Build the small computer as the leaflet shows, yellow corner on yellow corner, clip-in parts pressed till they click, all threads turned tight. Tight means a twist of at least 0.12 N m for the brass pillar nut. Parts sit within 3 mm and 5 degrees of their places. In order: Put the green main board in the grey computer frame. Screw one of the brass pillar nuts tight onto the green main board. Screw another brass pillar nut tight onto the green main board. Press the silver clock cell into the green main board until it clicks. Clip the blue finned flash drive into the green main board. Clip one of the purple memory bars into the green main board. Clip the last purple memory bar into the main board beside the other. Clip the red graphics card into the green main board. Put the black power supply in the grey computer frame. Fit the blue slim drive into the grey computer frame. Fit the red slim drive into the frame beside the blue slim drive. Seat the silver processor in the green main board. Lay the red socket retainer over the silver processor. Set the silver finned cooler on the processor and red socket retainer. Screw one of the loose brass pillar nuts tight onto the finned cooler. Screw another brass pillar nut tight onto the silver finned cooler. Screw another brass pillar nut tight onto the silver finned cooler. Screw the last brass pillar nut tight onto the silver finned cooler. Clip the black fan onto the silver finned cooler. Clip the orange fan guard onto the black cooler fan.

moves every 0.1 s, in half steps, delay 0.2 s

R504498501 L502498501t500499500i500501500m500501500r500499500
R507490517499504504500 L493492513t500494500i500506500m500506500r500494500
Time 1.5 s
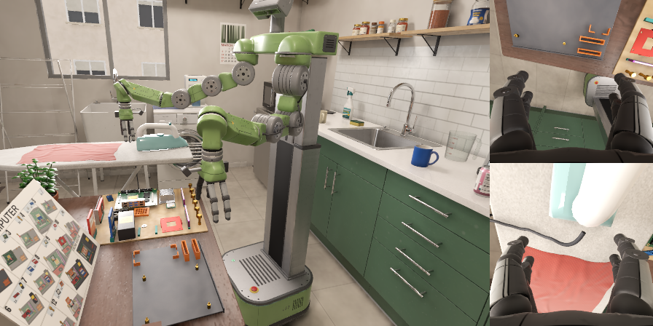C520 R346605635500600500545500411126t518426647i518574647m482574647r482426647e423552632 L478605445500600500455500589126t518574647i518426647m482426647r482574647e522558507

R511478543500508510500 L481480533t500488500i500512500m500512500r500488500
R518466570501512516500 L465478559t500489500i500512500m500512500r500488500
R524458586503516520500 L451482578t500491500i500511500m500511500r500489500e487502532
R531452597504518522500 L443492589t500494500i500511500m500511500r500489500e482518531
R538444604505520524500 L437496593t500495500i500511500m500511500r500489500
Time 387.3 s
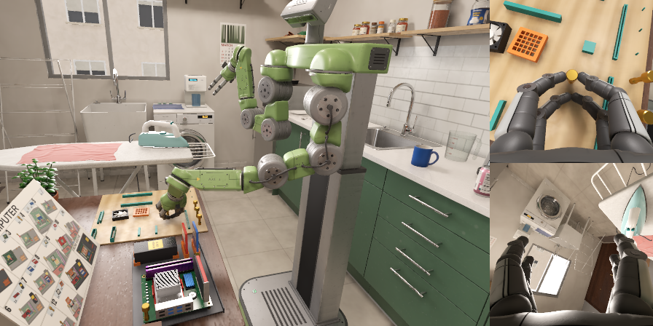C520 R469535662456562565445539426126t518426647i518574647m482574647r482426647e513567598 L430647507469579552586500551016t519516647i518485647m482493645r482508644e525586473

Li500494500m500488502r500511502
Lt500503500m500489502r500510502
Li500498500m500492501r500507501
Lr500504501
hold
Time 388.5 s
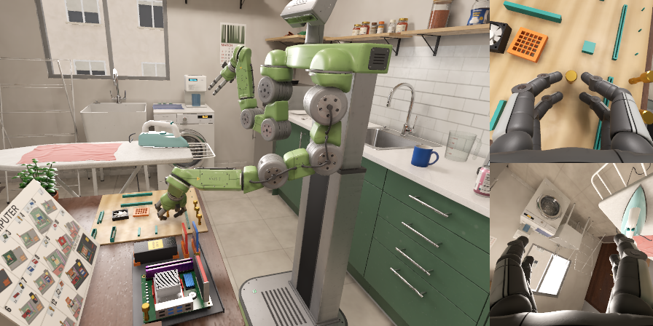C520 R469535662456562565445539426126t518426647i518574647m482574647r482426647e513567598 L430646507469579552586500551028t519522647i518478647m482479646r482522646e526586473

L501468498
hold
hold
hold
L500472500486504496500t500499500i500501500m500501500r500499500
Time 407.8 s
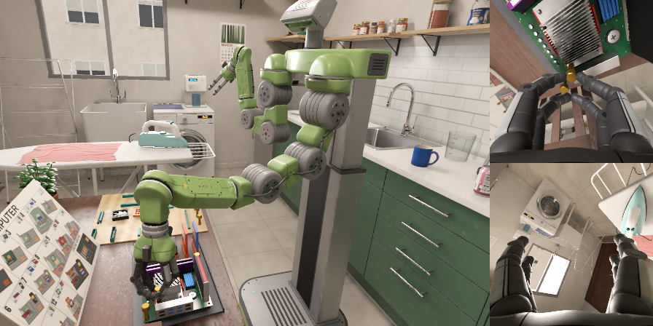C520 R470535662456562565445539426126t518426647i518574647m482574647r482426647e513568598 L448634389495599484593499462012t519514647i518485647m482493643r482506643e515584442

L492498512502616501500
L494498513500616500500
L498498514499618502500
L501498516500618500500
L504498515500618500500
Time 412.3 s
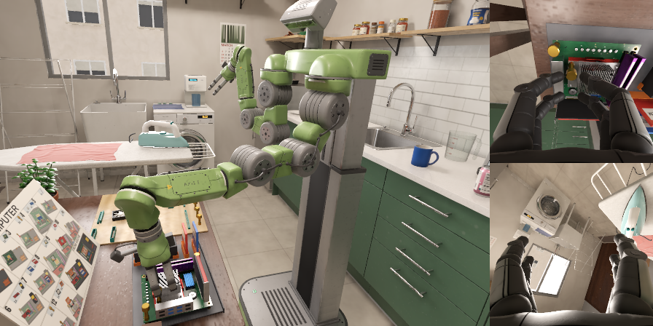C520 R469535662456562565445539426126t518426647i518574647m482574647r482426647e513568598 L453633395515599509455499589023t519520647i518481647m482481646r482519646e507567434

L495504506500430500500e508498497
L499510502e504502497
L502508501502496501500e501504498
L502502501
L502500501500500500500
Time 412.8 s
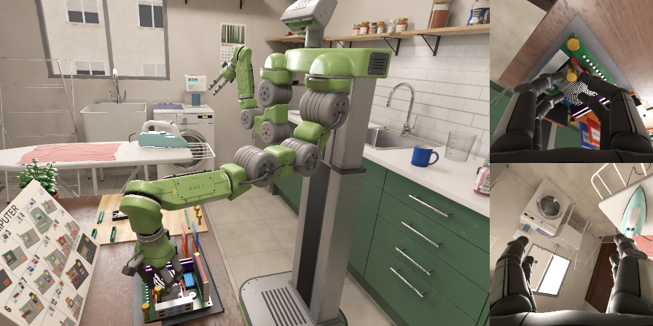C520 R470535662456562565445539426126t518426647i518574647m482574647r482426647e513568598 L451634397507598516411499545023t519520647i518481647m482481646r482519646e509567433

hold
Lt500497500i500504499m500503500r500498500
L503498499500502500500t500495500i500506499m500505500r500495500
hold
L503498499500502500500t500495500i500505500m500505500r500495500
L502498501499504502500t499500500i500499500m500505500r500495500
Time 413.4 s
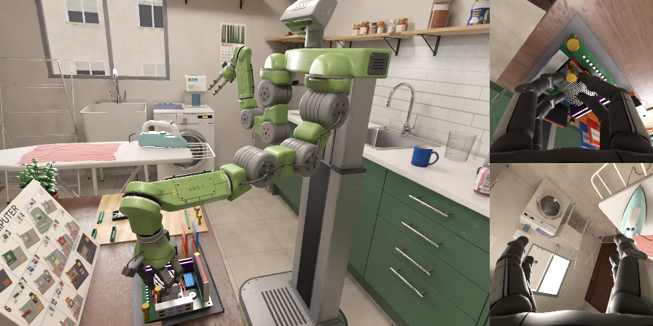C520 R470535662456562565445539426126t518426647i518574647m482574647r482426647e513568598 L451634397507598516411499546016t519516647i518484647m482484647r482516646e509567433

Lt500497499i500504499m500503499r500497499
L504498500500510500500t500494497i500509496m500506497r500494497
L508498497500548500500t500491496i500515494m500510495r500490495
L510498494500590500500t500491496
L510498489500612500500t500490496m500507497r500493497
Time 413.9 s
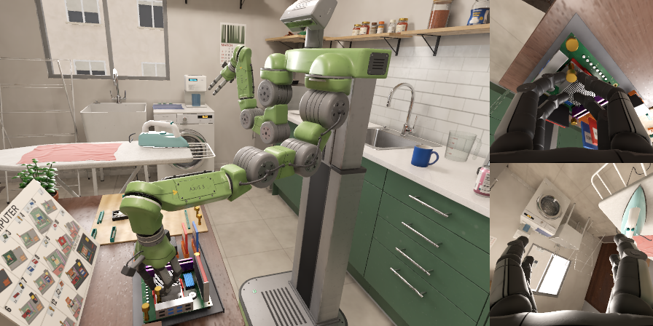C520 R470535662456562565445539426126t518426647i518574647m482574647r482426647e513568598 L452634397508598516415499552014t519515646i518485646m482491645r482510645e508568433

L509498486500616500500t500491497
L507498486499616502500r500495498e499534513
L504498486499616502500
L500498487500618500500
L495498487500618500500
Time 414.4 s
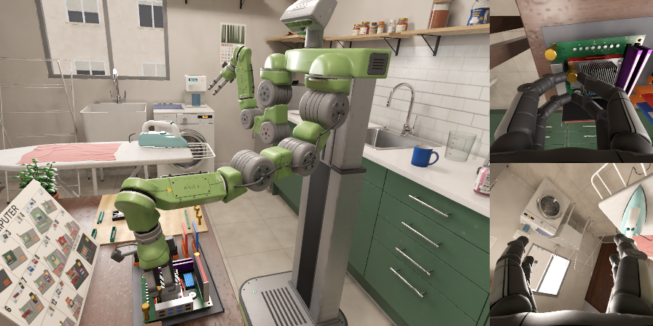C520 R469535662456562565445539426126t518426647i518574647m482574647r482426647e513568599 L454634393517599502497499600013t519515646i518486646m482494643r482506643e507574436

L494498489500616500500
L492498489500616500500
L491498491500618500500
L489498495499618502500
L488498497499618502500
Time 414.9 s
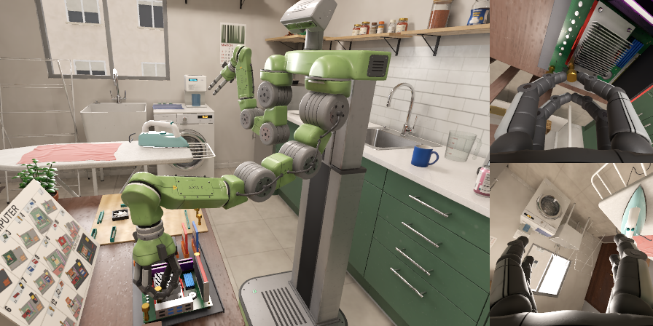C520 R470535662456562565445539426126t518426647i518574647m482574647r482426647e513568599 L452634390511599488579498561013t519514647i518486646m482494643r482506643e509582439

L487498500500616500500
L488498503500616500500
L489498506500618500500
L491498509500618500500
L492498512500618500500
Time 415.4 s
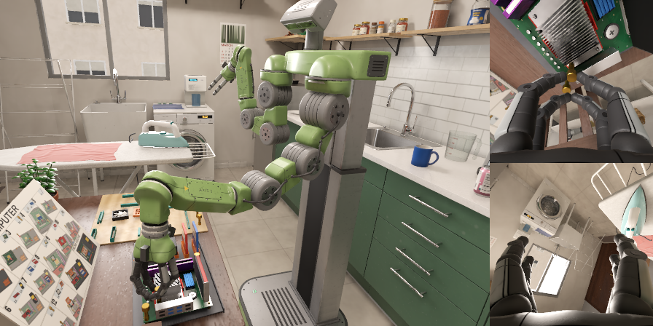C520 R470535662456562565445539426126t518426647i518574647m482574647r482426647e513568599 L447634390493599485588499453013t519514647i518486646m482494643r482506643e515590441

L494498513502616501500
L498498514502616501500
L502498514499618502500
L504498515499618502500
L507498514500616500500
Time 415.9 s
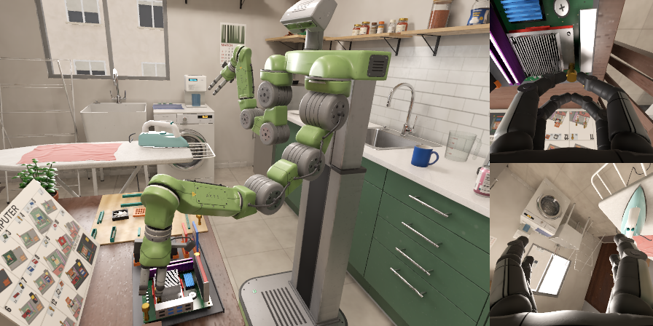C520 R470535662456562565445539426126t518426647i518574647m482574647r482426647e513568599 L445634393483599499504499400013t519514647i518486646m482494643r482506643e516591438

L510498511500616500500
L513498510500616500500
L514498509500616500500
L515498505500618500500
L514496502500610500500
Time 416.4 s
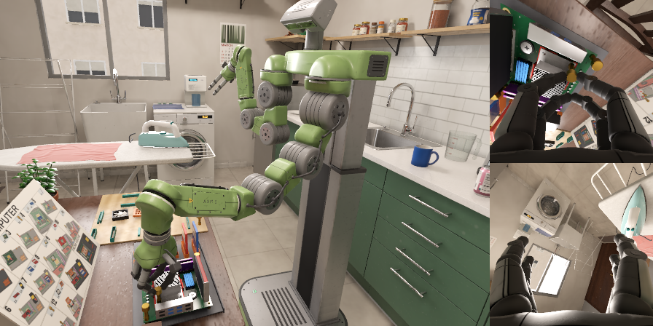C520 R469535662456562565445539426126t518426647i518574647m482574647r482426647e513568599 L447634397488598513421499438013t519514647i518486646m482494643r482506643e514588435

L511496501500570500500
L506498501500528500500
hold
hold
L502492501500498500500t500493497i500510496m500504498r500496498
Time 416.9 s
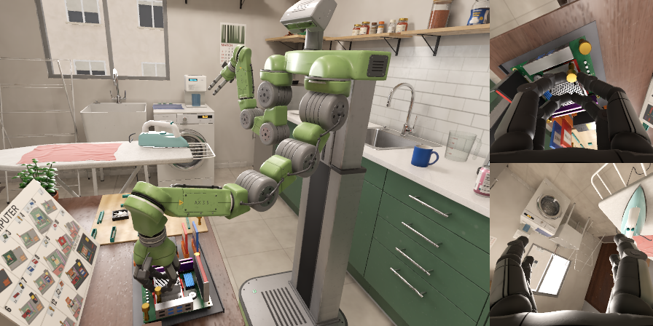C520 R469535662456562565445539426126t518426647i518574647m482574647r482426647e513568599 L450634397500598518400499507013t519514647i518486646m482494643r482506643e510585433

L500486500500490500500t500498499i500504499m500501500r500499500
L496488500500452500500t500501500i500499500m500499500r500501500
L489490499500410500500t500501500i500499500m500499500r500501500
L490498498500386500500t500503500i500498500m500498500r500502500
L490500493500382500500t500503500i500497500m500497500r500503500
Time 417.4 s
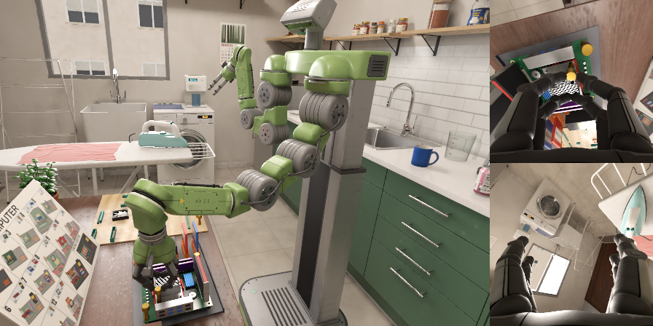C520 R470535662456562565445539426126t518426647i518574647m482574647r482426647e513568599 L448633397495598517403499475014t519515647i518485647m482493644r482508644e511585433

L491500491500382500500t500503500i500497500m500493501r500506501
L492498489500384500500m500492502r500508502
L495500487500384500500m500492502r500507502
L498500486500384500500i500499500m500494502r500506502
L502498486500384500500
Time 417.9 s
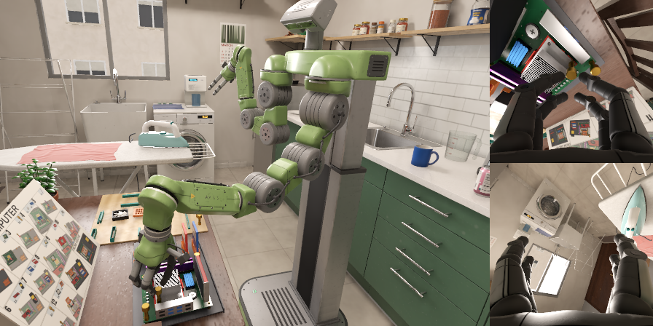C520 R469535662456562565445539426126t518426647i518574647m482574647r482426647e513568599 L445633394483598504474499403021t519519647i518482647m482485645r482515645e516588438

L504498486500382500500e500502513
L508498488500382500500e493502510
L510500489500384500500m500499500r500501500
L514500489501384498500
L515500492501382498500
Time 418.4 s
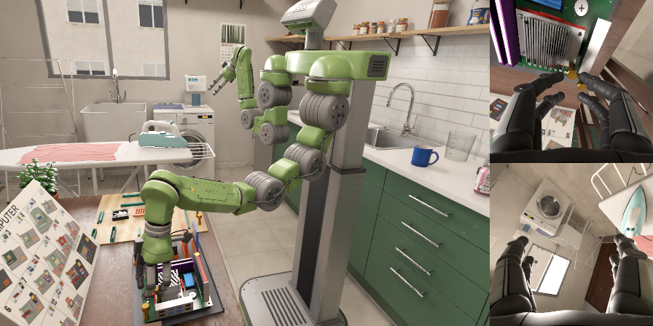C520 R469535662456562565445539426126t518426647i518574647m482574647r482426647e513568599 L446633390488599488571500429022t519519647i518481647m482481646r482519646e516589441

L515498496500382500500
L516498499498384499500
L517498501498384499500
L515498505500382500500
L514498507500382500500e480464486
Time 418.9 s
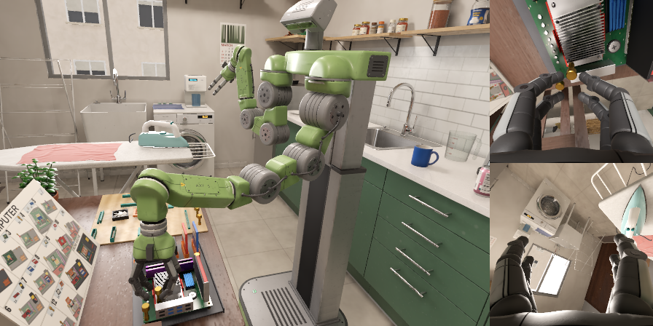C520 R470535662456562565445539426126t518426647i518574647m482574647r482426647e513568599 L451633389506599484597499525022t519519647i518481647m482481646r482519646e511581440

L514496509500382500500
L510498511500382500500
L507498514500382500500
L507498514500384500500e491464482
L504498515500384500500e495480482
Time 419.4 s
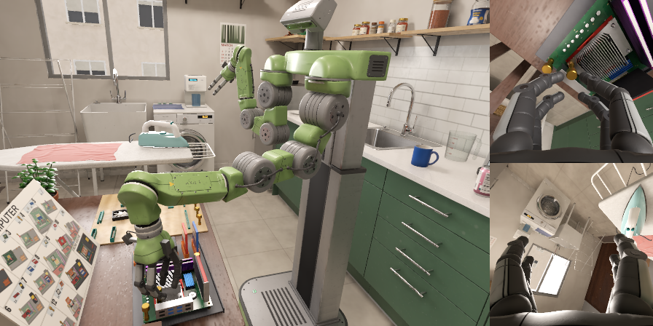C520 R469535662456562565445539426126t518426647i518574647m482574647r482426647e513568599 L453633392517599497526499597022t519519647i518481647m482481646r482519646e507571437

L499500515500382500500e499492484
L496500514500382500500e503498488
L495498511500382500500e509502491
L493500510500390500500
L495504506500430500500
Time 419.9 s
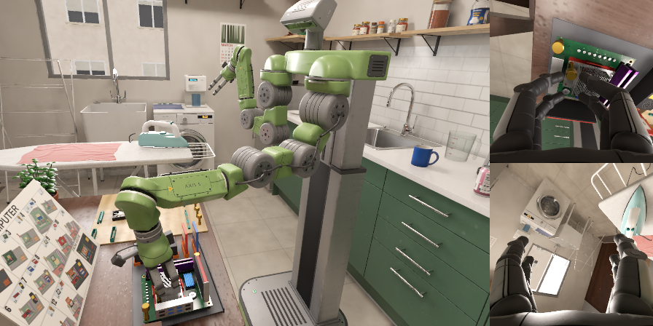C520 R469535662456562565445539426126t518426647i518574647m482574647r482426647e513568599 L452633396512598513429499571022t519519647i518481647m482481646r482519646e508568433

L499508502500472500500
L502508501
hold
hold
hold
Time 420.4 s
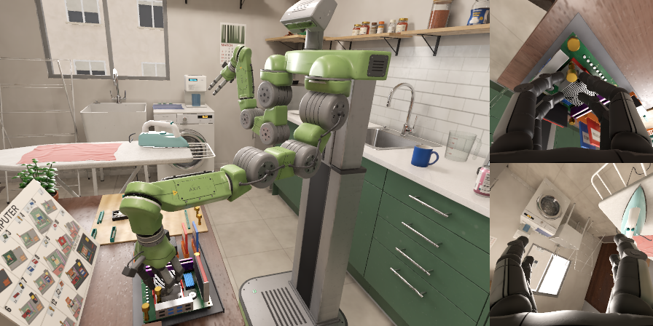C520 R469535662456562565445539426126t518426647i518574647m482574647r482426647e513568599 L451634397507598516411499545022t519519647i518481647m482481646r482519646e509568433

L503498499500502500500t500497500i500503500m500503500r500498500
Lt500495500i500505500m500505500r500495500
L502498501500504500500i500505500
Li500505500m500505500r500495500
Lt500501500i500501500m500505500r500495500
L504500500499510502500t500497499i500504498m500502499r500498499
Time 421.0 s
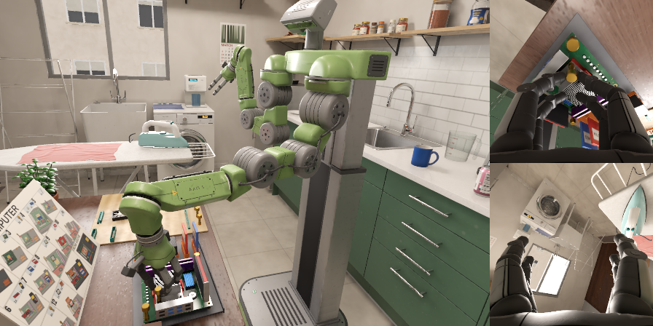C520 R469535662456562565445539426126t518426647i518574647m482574647r482426647e513568599 L451634397507598516412499547015t519515647i518484647m482485647r482515646e509568433

L508500497499550502500t500494497i500509496m500506497r500494497
L510498494500590500500t500490496i500513494m500509495r500491495
Re499500497 L510498489500612500500t500489496i500514495m500510496r500490496e487520505
L509498486500616500500
L507498486500618500500r500495499
